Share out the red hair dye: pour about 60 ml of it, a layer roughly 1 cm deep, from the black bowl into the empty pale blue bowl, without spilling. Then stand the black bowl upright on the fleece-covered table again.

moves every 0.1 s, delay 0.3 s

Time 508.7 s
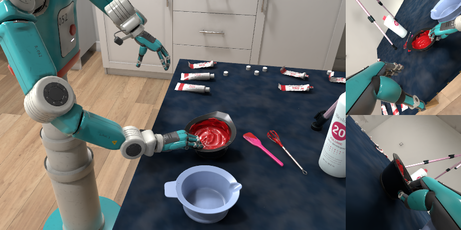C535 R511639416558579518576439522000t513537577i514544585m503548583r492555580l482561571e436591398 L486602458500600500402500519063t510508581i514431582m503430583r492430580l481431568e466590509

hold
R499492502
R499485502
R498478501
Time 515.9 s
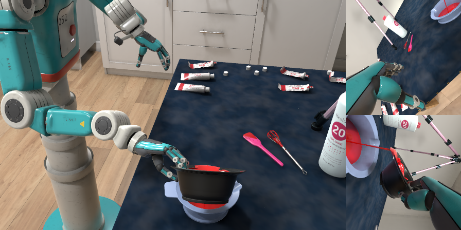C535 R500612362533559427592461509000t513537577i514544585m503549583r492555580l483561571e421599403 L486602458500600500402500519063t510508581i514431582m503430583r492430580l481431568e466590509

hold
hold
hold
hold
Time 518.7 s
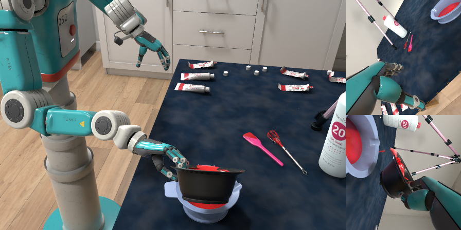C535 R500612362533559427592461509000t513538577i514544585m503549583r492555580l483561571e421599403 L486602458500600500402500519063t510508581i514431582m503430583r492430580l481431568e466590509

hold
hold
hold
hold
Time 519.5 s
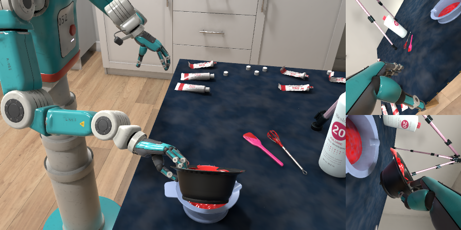C535 R500612362533559427592461509000t513538577i514544585m503549583r492555580l483561571e421599403 L486602458500600500402500519063t510508581i514431582m503430583r492430580l481431568e466590509

R499499500504500499500
R499499499510500498500
R499500499513500497500
R499501499515500497500
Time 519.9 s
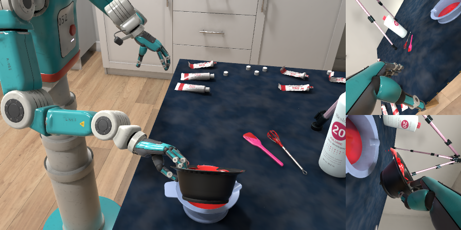C535 R500612362533559427592461509000t513538577i514544585m503549583r492555580l483561571e421599403 L486602458500600500402500519063t510508581i514431582m503430583r492430580l481431568e466590509

R498502499516500497500
R498502499517500496500
R499503500517500496500
R499503500516500497500
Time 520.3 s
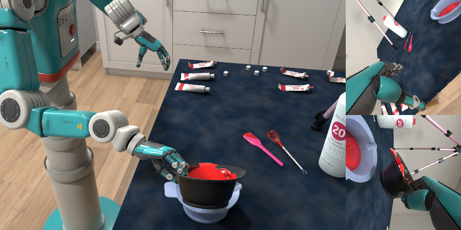C535 R500614361535571438590457502000t513538577i514544585m503549583r492555580l483561571e421597399 L486602458500600500402500519063t510508581i514431582m503430583r492430580l481431568e466590509

R499504501516500497500
R499504502516501497500
R499503502513500497500
R499502502510500498500
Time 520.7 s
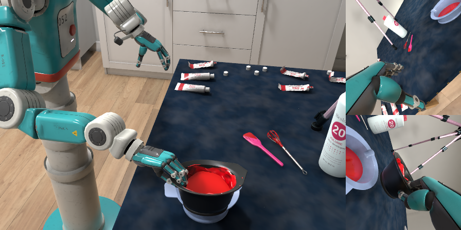C535 R500616361538583458589455490000t513538577i514544585m503549583r492555580l483561571e420594395 L486602458500600500402500519063t510508581i514431582m503430583r492430580l481431568e466590509

R499500502506500499500
hold
hold
R500499511500497499500
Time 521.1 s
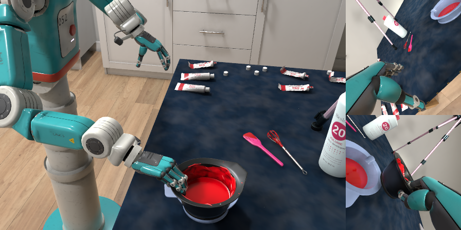C535 R500618362540588475587455481000t513538577i514544585m503549583r492555580l482561571e420592392 L486602458500600500402500519063t510508581i514431582m503430583r492430580l481431568e466590509

R502499522500494499500
R504499533500491500500
R506499540501488501500
R507499543502487500500
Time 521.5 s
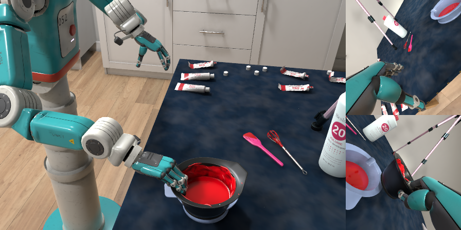C535 R501618365541588478587455482000t513538577i514544585m503549583r492555580l482561571e420592393 L486602457500600500402500519063t510508581i514431582m503430583r492430580l481431568e466590509

R507500543502487500500
R507499543501487500500
R508499543501487500500
R508499543501487500500
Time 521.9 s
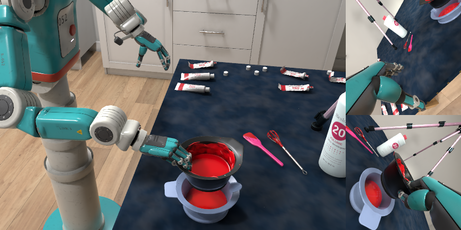C535 R503618379543589486589456495000t513538577i514544585m503549583r492555580l482561571e419594394 L486602458500600500402500519063t510508581i514431582m503430583r492430580l481431568e466590509

R508501543501487500500
R508509540501488500500
R507518535501490500500
R505527527500492499500
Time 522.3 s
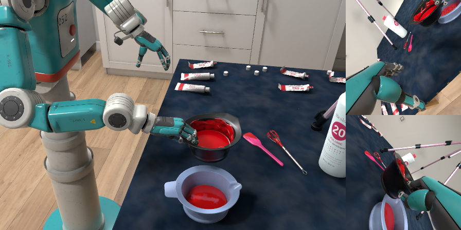C535 R506619398544589496589456512000t513538577i514544585m503549583r492555580l482561571e421595397 L486602458500600500402500519063t510508581i514431582m503430583r492430580l481431568e466590509

R503533520500494499500
R501531511
R499525504500499500500
R499517501
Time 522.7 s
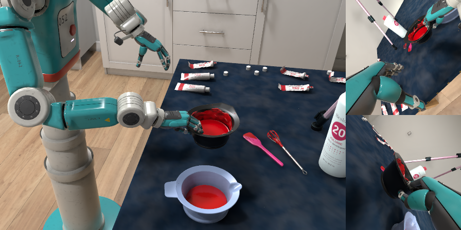C535 R510628414545589504586456526000t513538577i514545585m503549583r492555580l482561571e427597402 L486602458500600500402500519063t510508581i514431582m503430583r492430580l481431568e466590509

R499509500
R498503500
R498500501
hold
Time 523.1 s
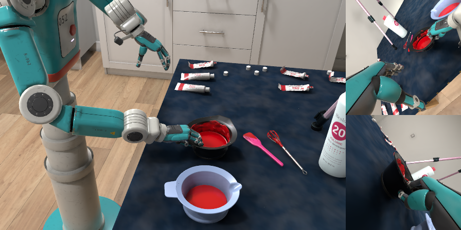C535 R510639416544590505586456528000t513538577i514545585m503549583r492555580l482561571e431596402 L486602458500600500402500519063t510508581i514431582m503430583r492430580l481431568e466590509

hold
Rt502511492i500492498l500501500
Rt501500500i500499500m500499500l500499500
Rt500498500i500502500m500502500r500502500l500502499
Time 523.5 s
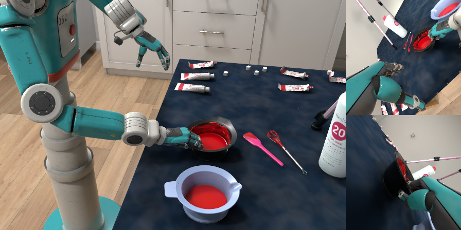C535 R510639416544589505585456528000t513538577i514545585m503549583r492555580l482561571e431596402 L486602458500600500402500519063t510508581i514431582m503430583r492430580l481431568e466590509

Rt500496501i499504500m500505500r500505500l500503499
Rt499484503i499512497m500511500r500511500l499508496
Rt498467505i499522495m500519500r500511500l499507496
Rt498468504i500518496m500516500r500508500
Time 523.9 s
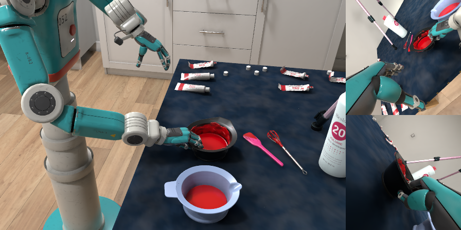C535 R510639416544589505585456528003t513536577i514547585m503550583r492556580l483562571e431596402 L486602458500600500402500519063t510508581i514431582m503430583r492430580l481431568e466590509

Rt498477502i500509499m500508500r500506500l500502499
Rt499489500i500499501m500498500
Rt499495500r500499500
Rr500495500l500498501
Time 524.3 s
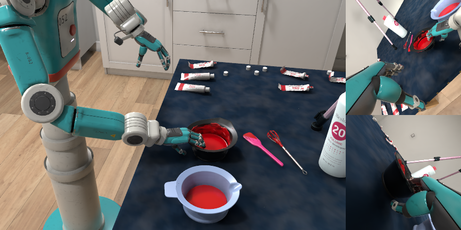C535 R510639416544589505585456528051t511506583i513567581m503568583r492568581l482568568e431596402 L486602458500600500402500519063t510508581i514431582m503430583r492430580l481431568e466590509

Rr500494500l500496502
hold
hold
Rt500499499
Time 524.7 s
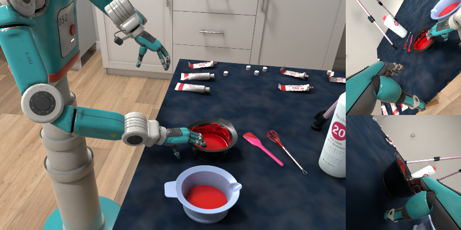C535 R510639416544589505585456528056t510499583i513565582m503565583r492566581l482567568e431596402 L486602458500600500402500519063t510508581i514431582m503430583r492430580l481431568e466590509

hold
R498495501i501499500
R496489501
R493482500
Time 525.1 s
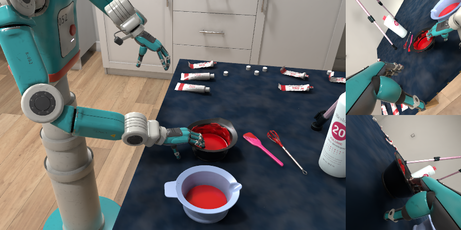C535 R510639416544589505585456528056t510498582i513565582m503565583r492564581l482565570e431596402 L486602458500600500402500519063t510508581i514431582m503430583r492430580l481431568e466590509

R490476498e485505501
R486471497
R482468496
R478468494
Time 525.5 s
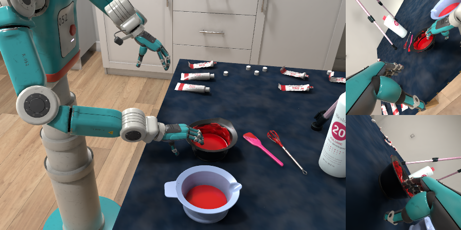C535 R509635415544589505585456528057t510498582i514564583m503565583r492564581l482565570e427597402 L486602458500600500402500519063t510508581i514431582m503430583r492430580l481431568e466590509

R475470493
R476475494
R481482496
R488489498
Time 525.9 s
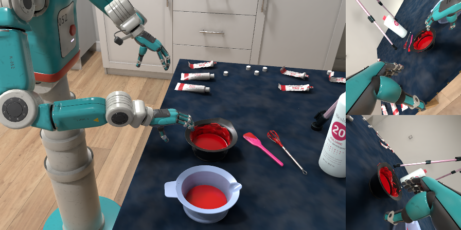C535 R500621412544589505586456528057t510498582i514564582m503565583r492564581l482565570e415596398 L486602458500600500402500519063t510508581i514431582m503430583r492430580l481431568e466590509

hold
R498499501
hold
hold
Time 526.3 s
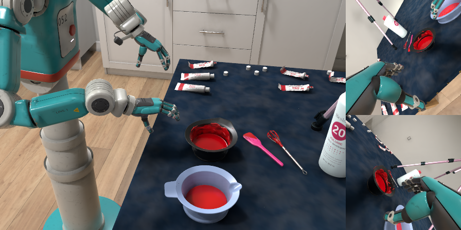C535 R494614410544589505586456528057t510498582i514564582m503565583r492564581l482565570e410594395 L486602458500600500402500519063t510508581i514431582m503430583r492430580l481431568e466590509

hold
hold
hold
hold
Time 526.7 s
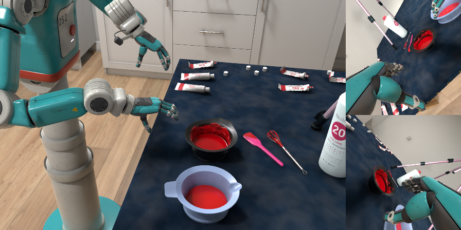C535 R493614410544589505586456528057t510498582i514564582m503565583r492564581l482565570e410594395 L486602458500600500402500519063t510508581i514431582m503430583r492430580l481431568e466590509

hold
hold
hold
hold
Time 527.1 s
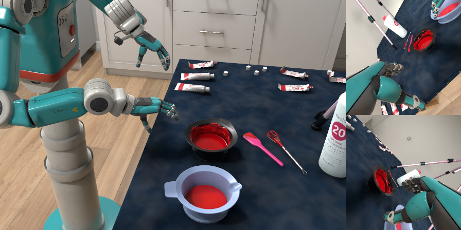C535 R493614410544589505586456528057t510498582i514564582m503565583r492564581l482565570e410594395 L486602458500600500402500519063t510508581i514431582m503430583r492430580l481431568e466590509

hold
hold
hold
hold
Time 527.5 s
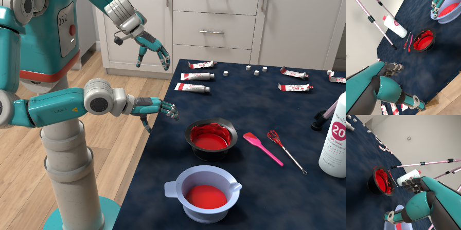C535 R493614410544589505586456528057t510498582i514564582m503565583r492564581l482565570e410594395 L486602458500600500402500519063t510508581i514431582m503430583r492430580l481431568e466590509

hold
hold
hold
hold
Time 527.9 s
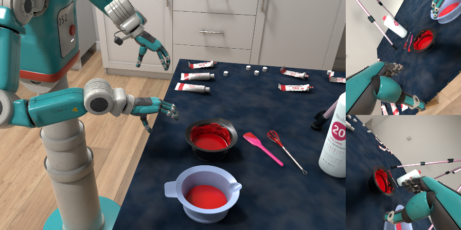C535 R493614410544589505586456528057t510498582i514564582m503565583r492564581l482565570e410594395 L486602458500600500402500519063t510508581i514431582m503430583r492430580l481431568e466590509

done
